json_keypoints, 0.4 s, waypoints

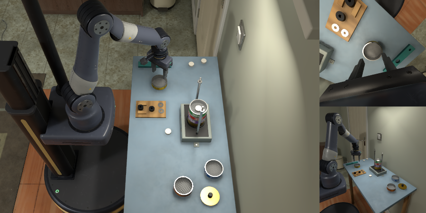R 384 211 95, 0 0 -100, -80 60 0, 53. Base. Camera 390 -737 1284, 0 54 -84, 100 1 1
{"arm": {"points": [383.9, 210.8, 214.7, 413.7, 188.8, 94.8, 354.9, 232.4, 94.5]}, "base": [0.0, 0.0, 0.000]}

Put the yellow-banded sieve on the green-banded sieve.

{"arm": {"points": [384.9, 209.0, 146.1, 429.4, 176.8, 26.1, 340.9, 242.3, 26.2]}}
